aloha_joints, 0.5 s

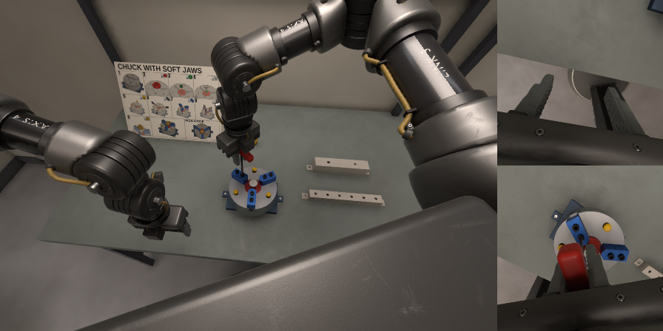R joints 104 14 -113 109 -67 7 -20, 471 -104 1019, 0 0 -100, 41 -91 0, 17. L joints 97 11 -114 136 -69 -11 9, 332 121 973, 0 0 -100, -38 -92 0, 69. Torso joints 825. Base. Head -17 56. Camera 119 -22 1510, 54 -17 -83, -30 -95 0
[1.697, 0.194, -1.993, 2.379, -1.201, -0.198, 0.159, 0.63, 1.817, 0.236, -1.973, 1.904, -1.172, 0.117, -0.355, 0.16, 0.825, 0.000, 0.000, 0.000, -0.301, 0.970]

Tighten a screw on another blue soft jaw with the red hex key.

[1.697, 0.193, -1.993, 2.379, -1.201, -0.197, 0.158, 0.63, 1.800, 0.250, -1.947, 1.906, -1.199, 0.105, -0.095, 0.00, 0.826, 0.000, 0.000, 0.000, -0.300, 0.970]
